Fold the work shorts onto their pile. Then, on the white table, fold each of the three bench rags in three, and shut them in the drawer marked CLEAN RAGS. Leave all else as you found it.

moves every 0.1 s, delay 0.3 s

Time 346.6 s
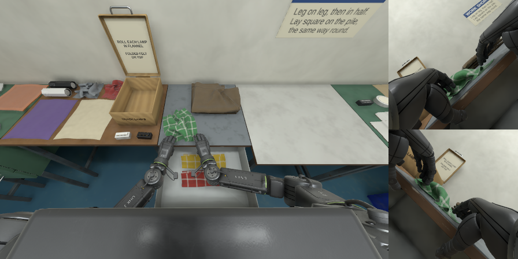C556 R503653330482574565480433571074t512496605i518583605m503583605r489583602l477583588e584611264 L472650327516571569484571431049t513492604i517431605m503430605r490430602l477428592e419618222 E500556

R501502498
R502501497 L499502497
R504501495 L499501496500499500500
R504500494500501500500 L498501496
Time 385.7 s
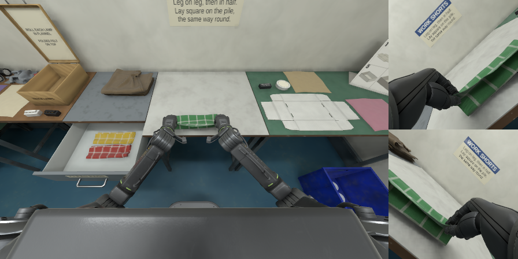C556 R529635352498592540496460592000t514533606i520543606m503539606r490538602l476540592e580615257 L474635351502592540496540408000t513465605i517454606m504456606r490461603l477460592e427620254 E500556

R500501519479500499500 L501501519479500501500e507483544
R500503519479500499500 L500503520479500501500e507480544
R500505519479500499500 L500505520479500501500e508479543
R499506519479500499500 L500506519479500501500e508476542
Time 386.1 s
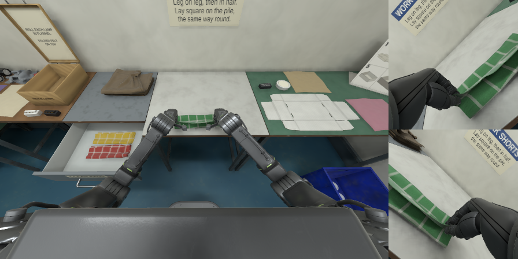C556 R528635357499598517495483598000t514533606i520543606m503539606r490538602l476540592e577612269 L474635357500598517495517402000t513465605i517454606m504456606r490461603l477460592e430616267 E500556

R499507518479499499500e481479537 L501507518479500501500e504471543
R499509518479499499500e483474538 L500509518479500501500e499464545
R499512517479499499500e484470538 L499511517480500501500e502462543
R500513516480500499500e483468537 L498513517480499501500e508464538
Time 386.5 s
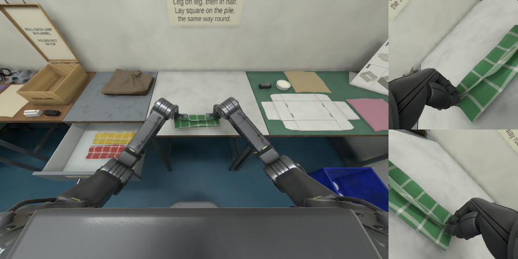C556 R528637363500600494495506600000t514533606i520543606m503539606r490538602l476540592e572606281 L475637362499600494495494400000t513465605i517455606m504456606r490461603l477460592e432608280 E500556

R500511513484500499500e484471531 L498511514484499500500e513470531
R500508510488500499500e485477523 L499508510488500500500e513477523
R501504505493500499500e490485514 L499504505493500500500
hold
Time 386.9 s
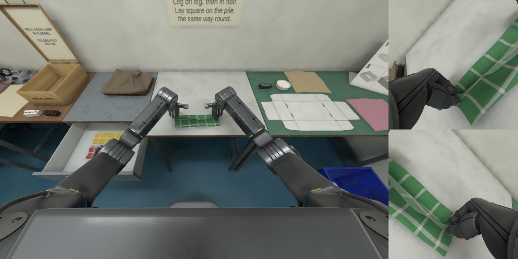C556 R528642367501596472494528596000t514533606i520543606m503539606r490538602l476540592e567597292 L474642367498596472495472404000t513465605i517455606m504456606r490461603l477460592e434597293 E500556

Lt502482493
hold
hold
L500500499500500500500
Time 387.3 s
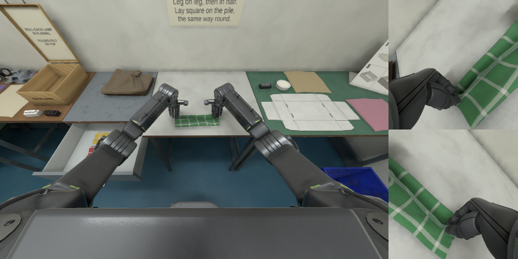C556 R528643369502594466495534594000t514533606i520543606m503539606r490538602l476540592e565594295 L474643368498594466495466406000t513465605i517455606m504456606r490461603l477460592e436594296 E500556

R500500501499501500500t500516494i497492497m501498498r499502500l500502500 L500499500499500500500t501486495i500509497m499504498r499498500l499498500
R500499502498501500500t499504497i498501499m500507499r499510501l499509501e496492507 L500499502498500500500t501498498i500500499m499496499r499490501l498492501e504492507
R500499503497501500500t499491499i499512500m500514500r499520502l499516500e495489510 L500498503497500500500t500510500i500490500m500488500r499483500l499482500e504488510
R500499503497501500500t499487499i499513499m500515500r500517500l500517500e495487510 L500499503496499500500t500514500i500488499m500487500r500483500l500482500e505487511
R500498504497501500500t500486500i499515499m500514500r501511499l501511499e494487510 L500498504496499500500t500515500i500488499m500490500r501489499e506486511
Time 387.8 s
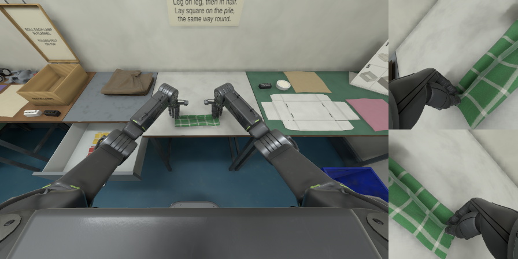C556 R528643369501594465495535593000t513533605i518544606m503541605r489541602l476542592e564593296 L474643369498594465495465406000t513465605i518454606m503455605r489459603l476458592e436593296 E500556

R500498503497501499500t500492500i500508499m500508500l501506499e493487510 L500498503496499500500t500508500i500494499e507487510
R500498504496501499500t500498500i500503500m500503500e492487510 L501498503497500500500i500498500l501498499e508487510
R500498503496501499500i500499500e491487510 L500498503497500500500e509487509
R500498504496501500500l500501500 L500498504497500500500e510486510
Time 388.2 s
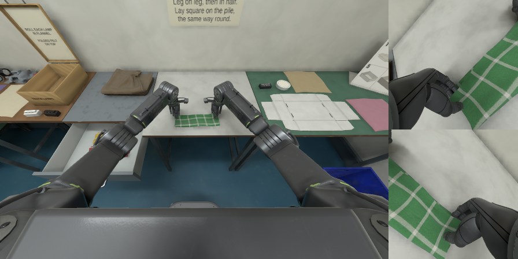C556 R528643371501592461496539592025t513521604i517559605m503558605r489558602l477558592e563589298 L474643370498592461496461408024t513479605i518442605m503443605r489442602l476440592e437589299 E500556

R500498503 L500498504496499500500e511485509
R500498502498500500500
hold
hold
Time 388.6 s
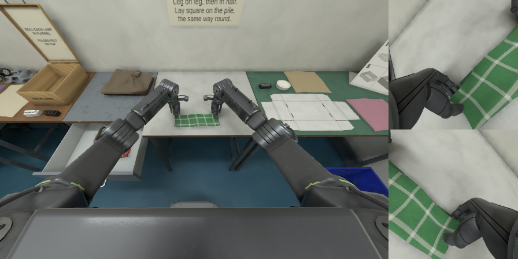C556 R528642372501590457497543590024t512521604i518558605m503558605r490558602l477560592e561586301 L475642371498590457496457410025t513480605i518442605m503442605r490442602l477440591e439586302 E500556

R500499499
hold
hold
R500498499501501500500t500497500i500503500m500503500r500503500l500503500e501495503 L500498499501500500500t500502500i500498500m500497500r500497500l500498500
R500497500t500492500i500508500m500508500r500508500l500508500e502493503 L500497499502500500500t500507500i500492500m500492500r500492500l500493500
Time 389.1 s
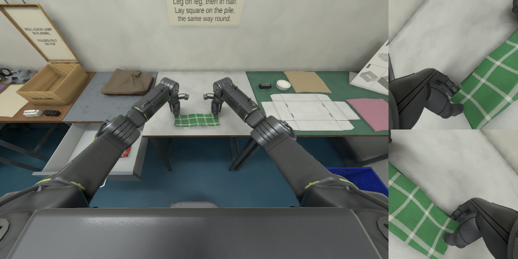C556 R528642372501590456497544590024t512521604i518558605m503558605r490558602l477560592e560585302 L475642372498590456497456410025t513480605i518442605m503442605r490442602l477440591e440584303 E500556

R500496500502501500500t500486500i500514500m500513500r500512500l500513500e504494503 L500496500503499500500t500513500i500487500m500487500r500488500l500487500e496497501
R499496500502501500500t500484500i500516500m500516500r500514500l501512500e503495502 L501496500503499500500t500516500i500484500m500484500r500486500l500485499e495495502
R499496500503501500500i500511500r500511500e503495502 L501496500503499500500i500489500r500488500e495495502
R499496501503502500500e503495502 L501497500503499500500r500493500e496495502
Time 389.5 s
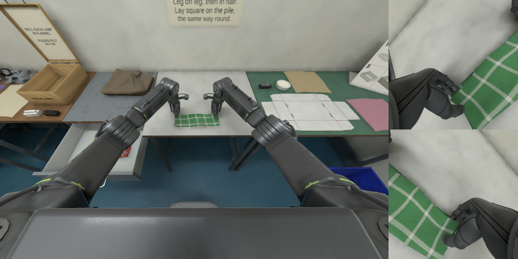C556 R528642373501590457498543590039t512514605i518565606m503565605r490565602l476568592e561584302 L475642372498590457497457410039t513486605i518435606m503435605r490435602l477433592e439584303 E500556

R498497501l500503499e502495502 L501497500503499500500e497496502
R498497501503501500500e501496502 L502496500e498496502
R498497500503501500500e501497501 L503497500503499499500e498496502
R498497501503501500500 L503497500e499495502
